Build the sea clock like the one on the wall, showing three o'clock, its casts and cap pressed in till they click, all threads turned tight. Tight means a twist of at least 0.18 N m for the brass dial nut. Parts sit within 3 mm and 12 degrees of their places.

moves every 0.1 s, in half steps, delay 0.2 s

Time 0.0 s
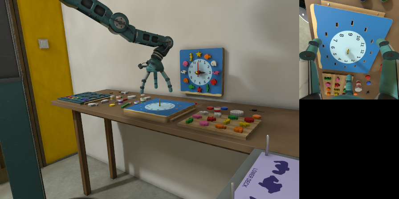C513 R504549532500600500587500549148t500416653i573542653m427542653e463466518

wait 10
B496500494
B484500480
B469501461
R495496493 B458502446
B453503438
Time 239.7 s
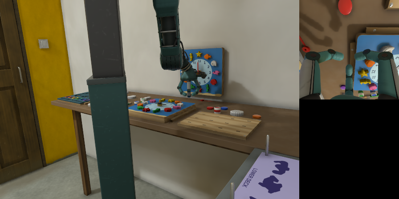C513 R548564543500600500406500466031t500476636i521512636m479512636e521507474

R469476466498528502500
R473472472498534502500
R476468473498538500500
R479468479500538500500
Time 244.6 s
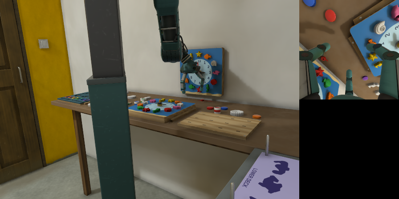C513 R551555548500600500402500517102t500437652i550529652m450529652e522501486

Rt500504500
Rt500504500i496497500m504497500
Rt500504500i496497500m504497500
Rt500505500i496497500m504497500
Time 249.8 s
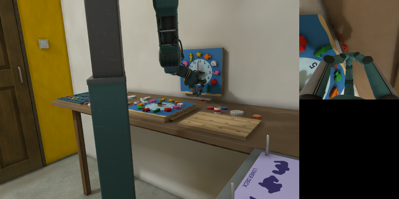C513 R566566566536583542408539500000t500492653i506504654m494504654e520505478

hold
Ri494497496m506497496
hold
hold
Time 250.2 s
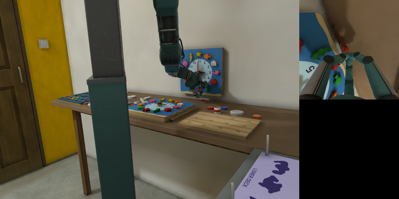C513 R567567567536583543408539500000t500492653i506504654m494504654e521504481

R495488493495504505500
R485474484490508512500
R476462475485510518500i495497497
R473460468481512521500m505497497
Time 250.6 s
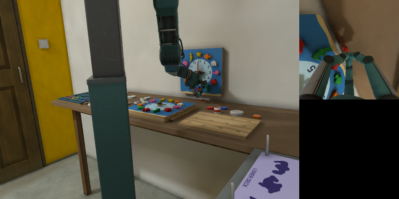C513 R566566566535585540407537501000t500492653i507504653m493504653e521504481

R473462466479512523500
R471468468479514523500
R473474470479514523500
R473480470477512524500
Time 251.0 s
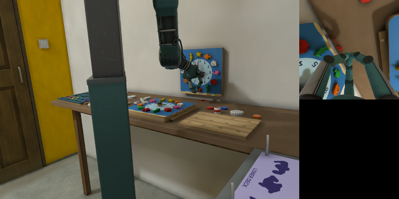C513 R560558559524594526403523505000t500492653i507504653m493504653e520505479

R475486469477512524500
R475490471479512521500
R478492473481512519500
R480496477484510517500
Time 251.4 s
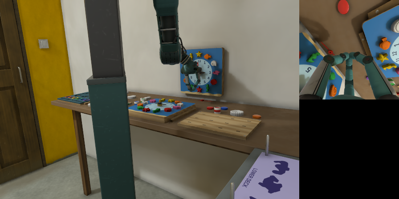C513 R554555552510599510401508512000t500492653i507504653m493504653e521503483

R488498486490506512500
hold
hold
hold
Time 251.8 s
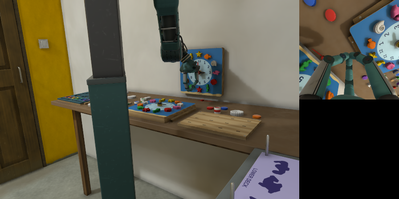C513 R550554548500600500401500517000t500492653i507504653m493504653e522500486

hold
Ri496498497m504497497
Rt500492503i506503502m494503502
Rt500475507i523513507m477513507
Rt500442506i548528506m451528506
Rt500440500i559534498m440534498
Ri547527493
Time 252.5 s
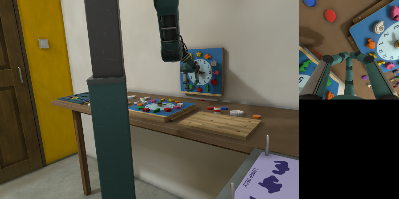C513 R550554548500600500401500517014t500483656i513507655m487507655e522500486

Rt500475493i527516492m473515492
Rt500487495
hold
Rm499501499
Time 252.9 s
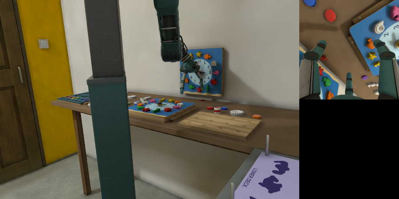C513 R550554548500600500401500517142t500424656i570540654m430540655e522500486

hold
Rt500505500i497498500m503498500
R500504500t500513500i492495500m508495500
R500506500i489494500m510494500
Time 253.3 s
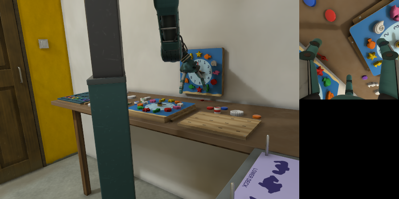C513 R550554548500600500401500517148t500416652i574543653m426543653e522500486

Rt500509499i491495499m509495499
Rt500505499i491495499m509495499
Rt500505500i491495500m509495500
Rt500505500i490494500m510494500
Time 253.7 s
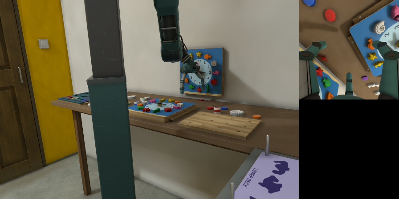C513 R550554548500600500401500517128t500429652i563536653m437536653e522500486

Rt500506500i489494500m511494500
Rt500507500i490494500m510494500
Rt500508500i490494500m510494500
Rt500508501i489494500m510494500
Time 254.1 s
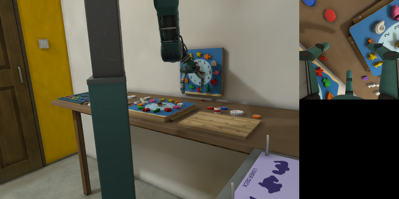C513 R550554548500600500401500517106t500435652i552530652m448530653e522500486

Rt500508501i490494496m510494496
Rt500508500i490494491m510494491
Rt500508500i490494486m510494487
Rt500510497i490494488m510494488
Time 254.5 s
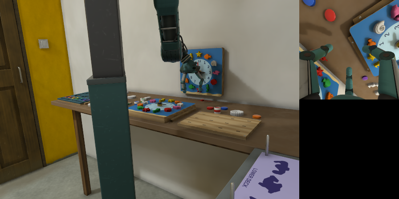C513 R550554548500600500401500517081t500445653i539523652m460523652e522500486

Rt500512491i490494492m510494492
Rt500512488i492495497m509495496
Rt500512487i497498499m502499499
Rt500511492i497498500m503498500
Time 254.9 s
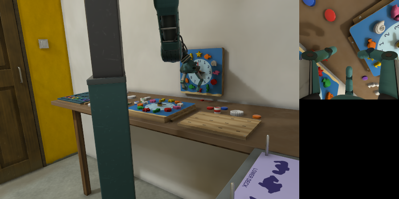C513 R550554548500600500401500517053t500457650i526515638m473515638e522500486

Rt500509496m502499500
Rt500507499
Rt500497502i499499499m502499499
Rt500495501i496498498m504497498
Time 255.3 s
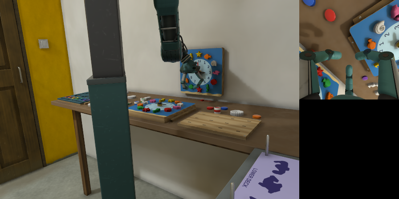C513 R550554548500600500401500517036t500472637i522512637m478513637e522500486

Rt500502499i499500500m501500500
hold
Ri502501501m498501501
hold
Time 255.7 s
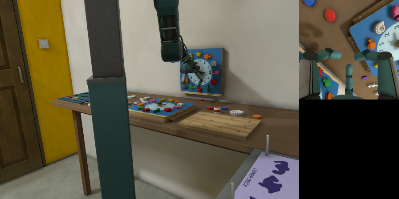C513 R550554548500600500401500517032t500470638i519511636m481511636e522500486

Rt500501500
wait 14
R500498500
R500496500
hold
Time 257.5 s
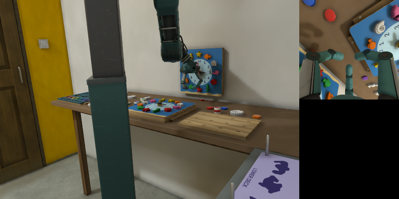C513 R550554548500600500401500517031t500476637i521512637m479512636e522500486

hold
R502498500
hold
R500498500
hold
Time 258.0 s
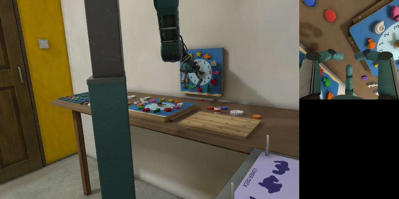C513 R551554548500600500401500517031t500476637i521512637m479512636e522500486

Re500514500
R500498500e500524502
Re500532502
Re501532504
Re501534504
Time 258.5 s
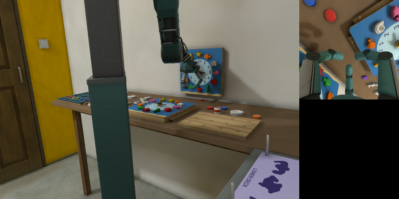C513 R550554548500600500401500517031t500476637i521512637m479512636e522503486

R500500500e501532506
Re501526506
R500500500e501520504
Re500514502
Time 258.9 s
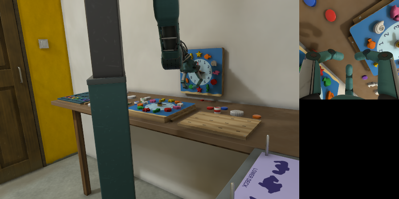C513 R551554548500600500401500517031t500476637i521512637m479512636e523509487

hold
hold
hold
hold
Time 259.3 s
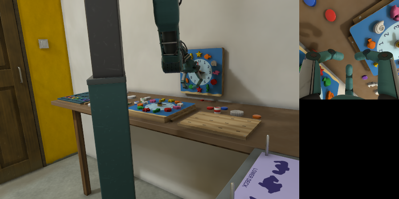C513 R551554548500600500401500517031t500476637i521512637m479512636e523513488

hold
Rt500492507i506504506m493504506
Rt500473516i524514516m476514516
Rt500456517i541523517m459524517
Rt500451509i540523510m460523510
Rt500469501i531518500m469518500
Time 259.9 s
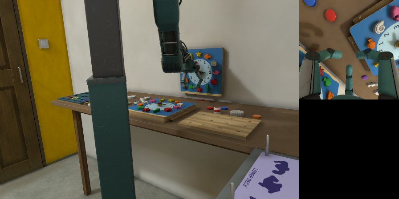C513 R551554548500600500401500517048t500467645i528516644m472516644e523512488

Rt500483498
Rt500493498
hold
Rt500497499m499501500
